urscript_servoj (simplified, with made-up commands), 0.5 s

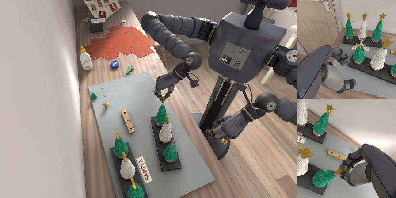R joints 108 30 -101 112 70 -102 116, 521 -134 254, 1 -4 -100, 78 -63 3, 3, tips 15 35 124, 23 53 126, 5 53 126, -10 43 56, -22 42 51. L joints 66 59 -62 129 55 -64 85, 503 123 239, 7 -53 -85, -100 -8 -3, 43, tips 15 -18 124, 24 -75 125, 6 -76 125, -9 -40 66, -22 -39 59. Torso joints 764. Base. Camera 986 184 883, -49 -43 -75, -67 74 1
right: servoj([1.8785, 0.5216, -1.7573, 1.9467, 1.2217, -1.7873, 2.0260])
right: rq_move(248)
right: set_thumb([0.015, 0.035, 0.124])
right: set_index([0.023, 0.053, 0.126])
right: set_middle([0.005, 0.053, 0.126])
right: set_ring([-0.010, 0.043, 0.056])
right: set_little([-0.022, 0.042, 0.051])
left: servoj([1.1474, 1.0272, -1.0815, 2.2432, 0.9564, -1.1120, 1.4853])
left: rq_move(141)
left: set_thumb([0.015, -0.018, 0.124])
left: set_index([0.024, -0.075, 0.125])
left: set_middle([0.006, -0.076, 0.125])
left: set_ring([-0.009, -0.040, 0.066])
left: set_little([-0.022, -0.039, 0.059])
set_torso([0.764])
set_base([0.000, 0.000, 0.0000])

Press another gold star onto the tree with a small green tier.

right: servoj([1.8514, 0.5104, -1.7707, 1.9431, 1.1949, -1.7747, 2.0441])
right: rq_move(255)
right: set_thumb([0.017, 0.053, 0.118])
right: set_index([0.021, 0.043, 0.122])
right: set_middle([0.005, 0.044, 0.121])
right: set_little([-0.021, 0.041, 0.051])
left: servoj([1.1464, 1.0292, -1.0811, 2.2427, 0.9581, -1.1091, 1.4836])
left: rq_move(140)
left: set_index([0.023, -0.076, 0.125])
left: set_little([-0.021, -0.039, 0.058])
set_base([0.000, 0.000, -0.0001])
